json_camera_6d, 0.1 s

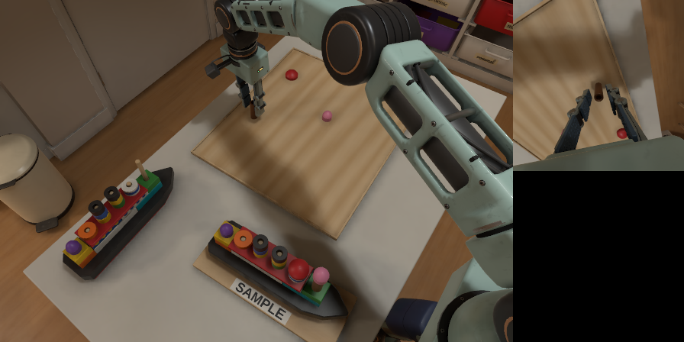R -10 -174 963, 10 49 86, -71 -57 41, 35. Base. Camera 767, -2 -55 -83
{"arm": {"position": [-0.010, -0.174, 0.963], "rotation": [-0.699, 0.653, -0.291, -0.708, -0.574, 0.412], "gripper": 0.035}, "base": [0.000, 0.000, 0.000]}

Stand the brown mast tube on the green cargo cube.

{"arm": {"position": [-0.010, -0.172, 0.967], "rotation": [-0.699, 0.654, -0.291, -0.708, -0.575, 0.410], "gripper": 0.035}, "base": [0.000, 0.000, 0.000]}
